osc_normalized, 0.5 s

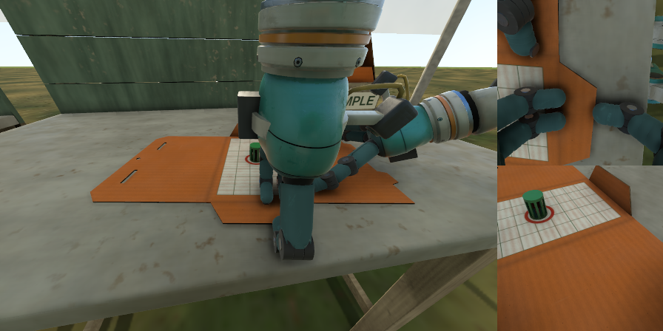R 459 -119 827, 38 77 -51, 90 -42 4, 126, tips 0 -101 126, 12 102 129, -12 103 128. L 320 -33 819, 9 1 -100, -100 1 -9, 22, tips 0 19 128, 12 -20 130, -12 -20 130. Base. Head 0 32. Camera 188 0 968, 85 0 -52, 0 -100 0

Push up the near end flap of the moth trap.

[0.000, 0.000, 0.000, 0.000, 0.000, 0.000, -1.00, 0.000, -0.007, -0.006, 0.000, 0.000, 0.000, 0.000, 0.000, 0.000, 0.041, -0.001, 0.089, 0.000, 0.000, 0.000, 0.76, 0.000, 0.010, 0.011, 0.000, 0.000, 0.000, 0.000, 0.002, 0.001, 0.000, 0.000, 0.000, 0.000, 0.000]
